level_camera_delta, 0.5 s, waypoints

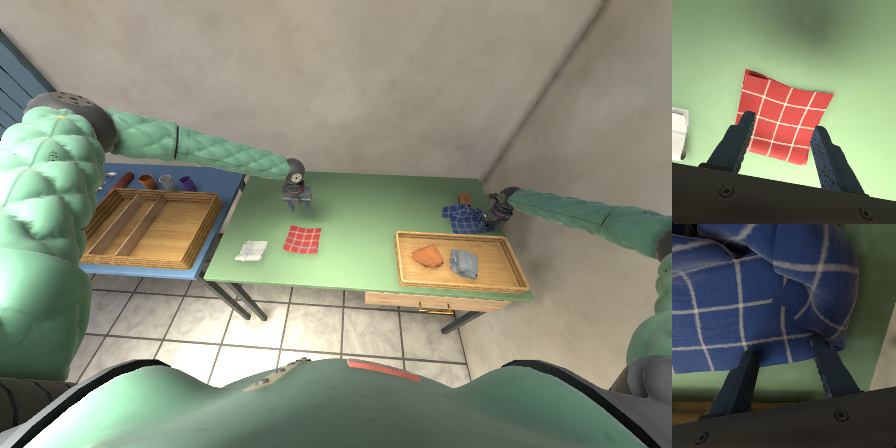R 695 852 621, 0 100 0, 98 0 19, 51. L -155 722 627, 0 100 0, 100 0 -5, 55. Base. Head 0 52. Camera 1666, 0 79 61, 100 0 0

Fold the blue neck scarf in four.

R501504500 L500501501 B500500500 E501500
